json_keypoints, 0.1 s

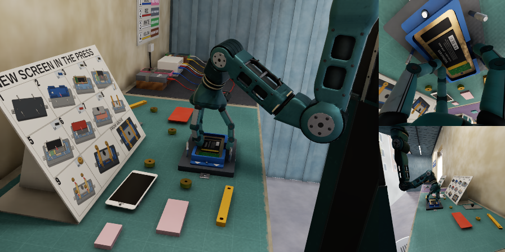R 271 -223 43, 14 14 -98, 0 99 14, 46, tips 0 -10 153, 63 37 153, -9 5 152. Base. Camera 599 518 408, -34 -87 -37, -94 34 5
{"arm": {"points": [254.2, -240.3, 160.5, 270.7, -255.5, 38.2, 270.4, -190.5, 47.7], "thumb": [0.0, -10.0, 152.8], "index": [63.4, 36.6, 152.9], "middle": [-8.9, 5.1, 152.0]}, "base": [0.0, 0.0, 0.000]}

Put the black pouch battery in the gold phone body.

{"arm": {"points": [254.1, -240.3, 164.5, 270.7, -256.4, 42.0, 270.4, -189.6, 51.8], "thumb": [0.0, -9.9, 152.8], "index": [66.4, 38.6, 153.9], "middle": [-8.5, 5.5, 152.0]}}
